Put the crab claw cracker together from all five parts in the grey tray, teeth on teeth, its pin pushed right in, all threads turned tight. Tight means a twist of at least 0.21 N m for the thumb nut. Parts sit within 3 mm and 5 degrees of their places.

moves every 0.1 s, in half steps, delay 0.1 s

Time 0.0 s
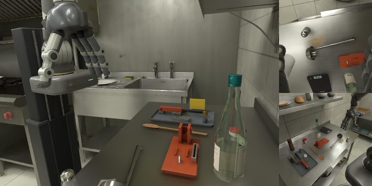C515 R457515381500600500553500585152t500408676i530590678m500590678r470590678e417409464

hold
Ri500503499r500503499
Ri500513494r500513494
Ri500520490r500520490
Ri500527483r500527483
Ri500521485r500521485
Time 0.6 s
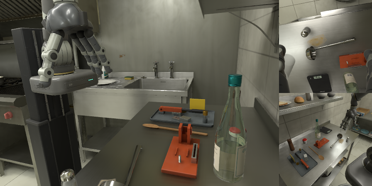C515 R457515381500600500553500585152t500408676i530606671m500590678r470606671e417409464

Ri500514489r500514489
Ri500507494r500507494
hold
Rt500501500m500499500
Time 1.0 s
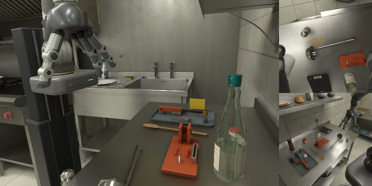C515 R457515381500600500553500585152t500407676i530624658m500590678r470624658e417409464

R507496507500498500500t500509500m500491500
R517488517500492500500t500512500m500488500
R536476532499484501500t500511499m500489499
R556464549497478500500t500509499m500490499
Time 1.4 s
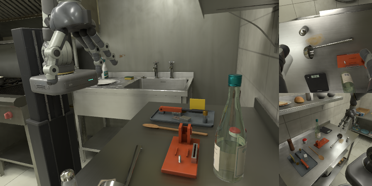C515 R460513384500600500549500587139t500417676i530625657m500579679r470625657e417409465

R570454563497472500500t500507500m500489500
R583448575499464501500t500507500m500488500
R590454579497462503500t500507500m500488500
R592470581497462503500t500507500m500488500
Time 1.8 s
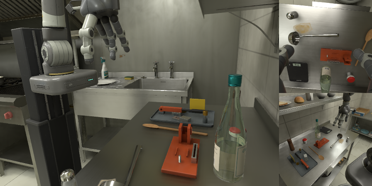C515 R476503399500600497527503596116t500426676i530625657m500566678r470625657e414408472

R593492582499462501500t500508500m500488500
R592512584499462501500t500508500m500488500
R593530585497462503500t500509500m500488500
R593542585497462503500t500509500m500488500
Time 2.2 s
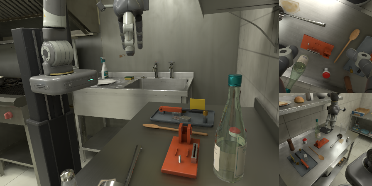C515 R497502417499600494497506600093t500434676i530625657m500551678r470625657e418408474

R592550584499462501500t500510499m500495500
R589556581499462501500t500510500m500495500
R585564579499460501500t500510500m500496500
R582572577499460501500t500511500
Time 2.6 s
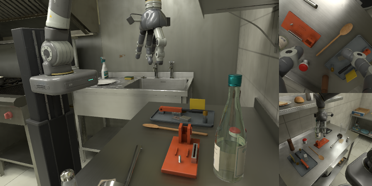C515 R518514436497600492467507594074t500445676i530625657m500542678r470625657e430411472

R577578575497462503500t500511500
R575580573497464503500t500503500i500499501m500493499r500499501
R572588567499462501500t500511498i500494505m500480495r500494505
R566596561499462501500t500502500i500501500m500498500r500501500
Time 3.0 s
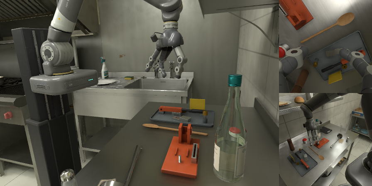C515 R537534454496599489438506578053t500455676i530623658m500532677r470623658e452421471

R557604556500462503500t500503500m500507501
R550612549500462503500e578562509
R544614543500464503500i500501499m500506501r500501499
R540612539500466503500
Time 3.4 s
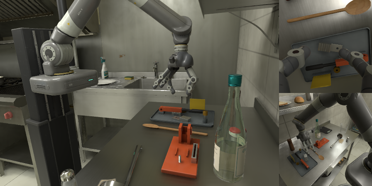C515 R548556465496599488420504559056t500458676i530625657m500538678r470625657e466432472

R533598529499472501500
R523580519499482501500
R514556511500488500500
R506534503
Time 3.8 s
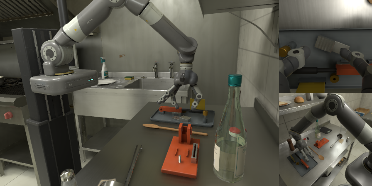C515 R554576472495599486410501543057t500458676i530624657m500539678r470624657e479446474

R500514497
R497504497
hold
hold
